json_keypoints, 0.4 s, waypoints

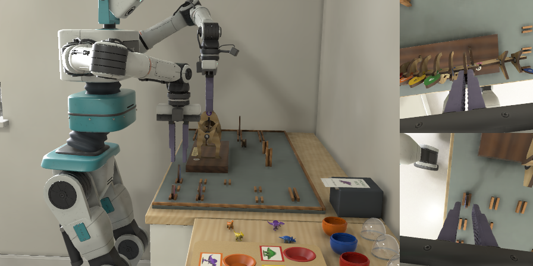R 353 -226 88, 0 0 -100, 100 7 0, 24. L 417 8 210, 0 -1 -100, 7 -100 1, 6. Base. Camera 612 -1636 466, -13 97 -20, 99 14 1
{"right": {"points": [353.0, -225.1, 208.1, 331.0, -227.1, 88.1, 374.8, -224.1, 88.0]}, "left": {"points": [417.4, 8.6, 329.6, 418.4, -4.8, 209.6, 416.6, 20.8, 209.5]}, "base": [0.0, 0.0, 0.000]}

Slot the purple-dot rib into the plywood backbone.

{"right": {"points": [353.9, -224.3, 185.5, 331.9, -226.3, 65.6, 375.7, -223.3, 65.5]}, "left": {"points": [418.3, 8.4, 321.0, 418.9, -1.1, 201.0, 417.5, 18.8, 201.1]}, "base": [0.0, 0.1, 0.000]}
